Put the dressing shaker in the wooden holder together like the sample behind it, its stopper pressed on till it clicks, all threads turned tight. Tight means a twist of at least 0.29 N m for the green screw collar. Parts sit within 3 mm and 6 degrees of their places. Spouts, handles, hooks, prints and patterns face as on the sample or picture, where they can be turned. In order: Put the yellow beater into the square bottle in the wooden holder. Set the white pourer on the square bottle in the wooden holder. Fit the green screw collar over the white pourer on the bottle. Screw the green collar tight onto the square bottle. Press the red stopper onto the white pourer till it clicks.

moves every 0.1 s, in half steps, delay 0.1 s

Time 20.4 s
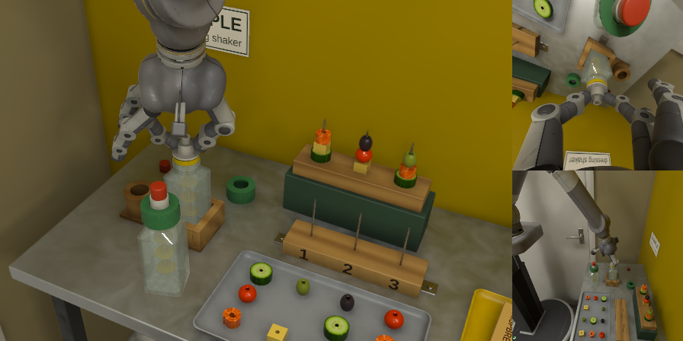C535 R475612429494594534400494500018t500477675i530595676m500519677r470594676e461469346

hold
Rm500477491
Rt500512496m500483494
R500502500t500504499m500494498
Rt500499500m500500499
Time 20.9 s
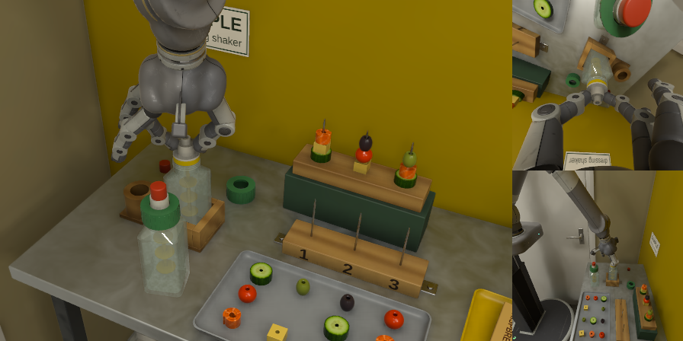C535 R475612429495594534400494500018t500478675i530595676m500519677r470594676e461470346

Rt500498500m500502500
R500498500t500496500m500502500
R499482501497502500500t500495500m500503500
R501464504494504500500t500487500i500514493m500513500r500514493
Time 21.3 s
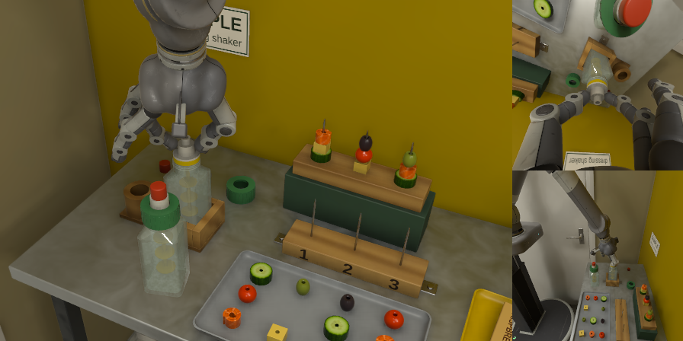C535 R475611429495594534400494501024t500475675i530595676m500522677r470594676e461470346

R511454514492506500500t500483500i500517491m500518500r500517491
R526456531487510499500i500517490r500517490
R543486551486510500500t500491500i500516489m500509500r500516489
R555520566486508500500i500513490r500513490
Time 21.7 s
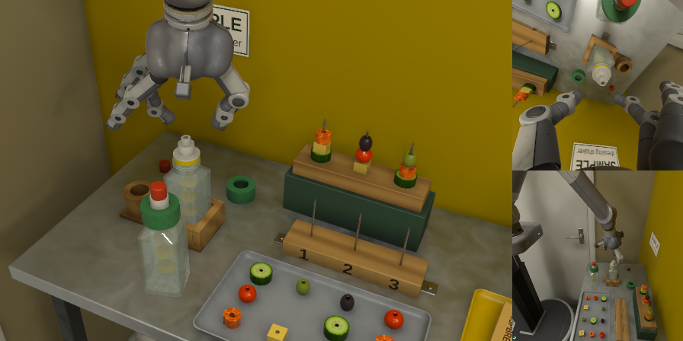C535 R479602434497596527400495507056t500459676i530612666m500539678r470612667e455467348

R561536572487508499500i500509493r500510492
R557540568487510499500e507578575
R543556551486510497500i500502498
R530578538486510497500
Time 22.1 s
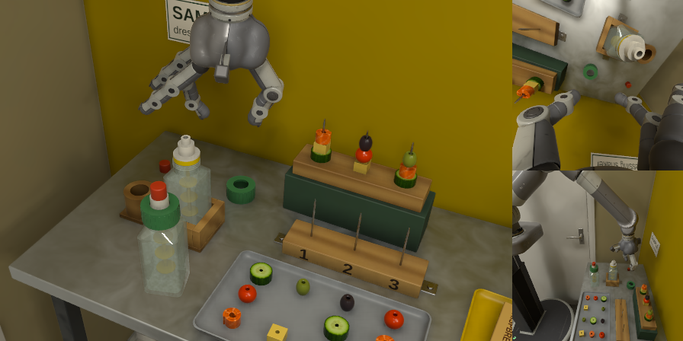C535 R492610448498599517401495514061t500457676i530624657m500541677r470624658e458482363

R520592525487510499500i500501499
R511594514489508497500i500504496
R504592507489508497500
R503584503490508499500i500504497
